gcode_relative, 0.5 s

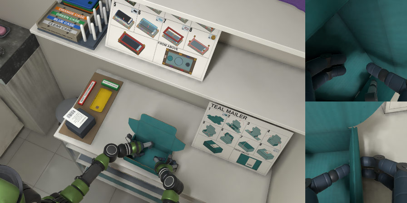R 561 -108 22, 67 0 -74, -3 -100 -2, 15, tips 0 -18 128, 12 14 130, -12 15 130. L 568 15 25, 42 -43 -80, 54 -59 60, 33, tips 0 26 129, 12 -24 131, -12 -24 131. Base. Camera 100 -142 1407, 48 15 -87, 39 -92 5

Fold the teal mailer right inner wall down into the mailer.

T1 G91 G1 X-0.1 Y3.2 Z-3.2 A1.3 B-0.1 C1.1 S18.1
T1 M100 (thumb) 0.0 -1.2 -0.1
T1 M100 (index) 0.0 1.1 0.1
T1 M100 (middle) 0.0 1.1 0.1
T2 G91 G1 X0.0 Y0.0 Z0.0 A0.0 B0.0 C0.0 S39.6
T2 M100 (index) 0.0 -1.0 0.1
T2 M100 (middle) 0.0 -1.1 0.0
